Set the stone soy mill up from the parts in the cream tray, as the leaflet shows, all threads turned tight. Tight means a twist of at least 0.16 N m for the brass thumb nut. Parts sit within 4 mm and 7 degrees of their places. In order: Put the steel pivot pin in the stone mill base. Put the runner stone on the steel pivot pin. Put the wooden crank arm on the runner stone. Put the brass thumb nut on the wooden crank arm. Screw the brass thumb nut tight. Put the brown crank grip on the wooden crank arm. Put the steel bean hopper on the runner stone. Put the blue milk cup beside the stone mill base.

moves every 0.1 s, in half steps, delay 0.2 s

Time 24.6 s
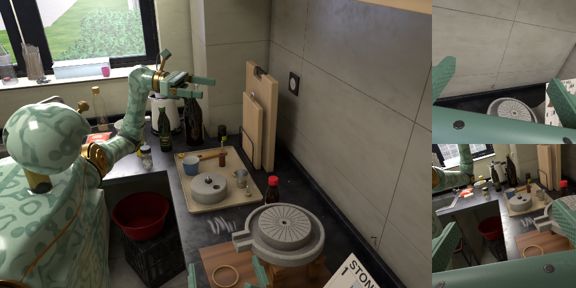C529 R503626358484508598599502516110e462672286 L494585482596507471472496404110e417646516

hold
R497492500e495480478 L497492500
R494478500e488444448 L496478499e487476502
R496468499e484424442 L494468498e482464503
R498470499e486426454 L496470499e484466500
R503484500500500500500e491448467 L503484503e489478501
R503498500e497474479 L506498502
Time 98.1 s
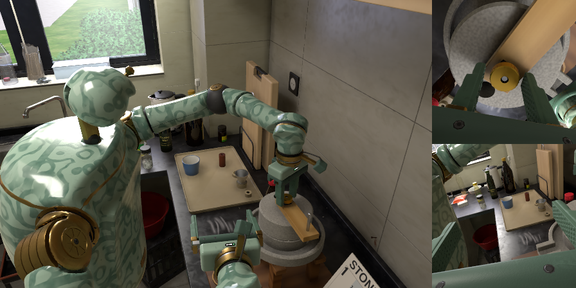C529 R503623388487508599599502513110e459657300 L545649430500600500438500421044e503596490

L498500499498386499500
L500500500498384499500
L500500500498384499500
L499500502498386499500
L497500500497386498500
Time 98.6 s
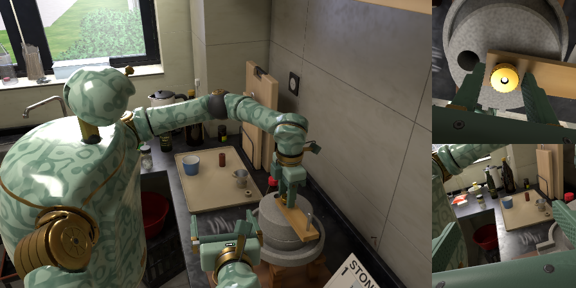C529 R503623388487508599599502513110e459657300 L545649430500600500543500410044e504601489

L497498500497384498500
L497500500498384499500
L498500499498386499500
L498500499498386499500
L497500500498386499500
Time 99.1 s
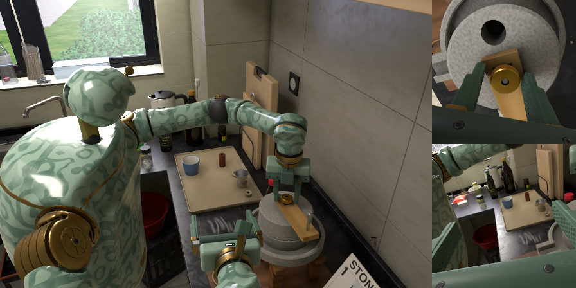C529 R503623388487508599599502513110e459657300 L545649430500600500600500498044e504605490

L497498500498386499500e502526497
L498500499498392499500
L500500500498436499500
L499498502500480500500
hold
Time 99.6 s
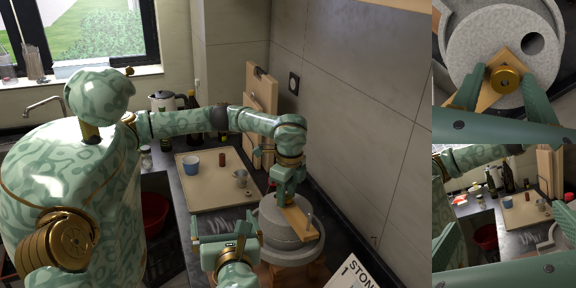C529 R503623388487508599599502513110e459657300 L545649430500600500560500580044e505611488

L500500500500500500500
L500500500
hold
L497498500500500500460
L498498499500500500460
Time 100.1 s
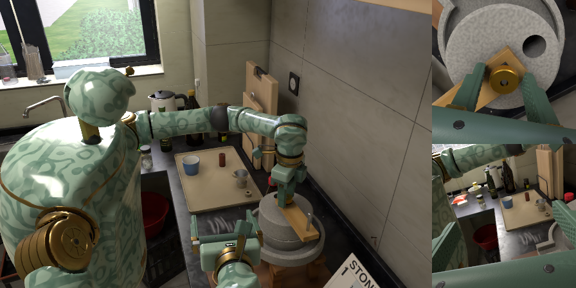C529 R503623388487508599599502513110e459657300 L545649430500600500559500581044e505611488

L500498500500500500467
hold
L498498499500508500500
L498498499500550500500
L498498499502594501500
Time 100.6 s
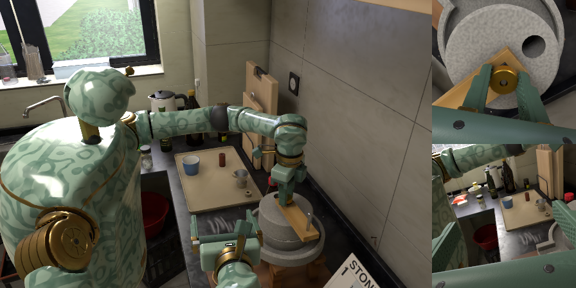C529 R503623388487508599599502513110e459657300 L545649430500600500561500579030e505611488

L498498499502610501500
L498498499502614501500
L498498499503616502500
L497498498503614502500
L497498498503614502500
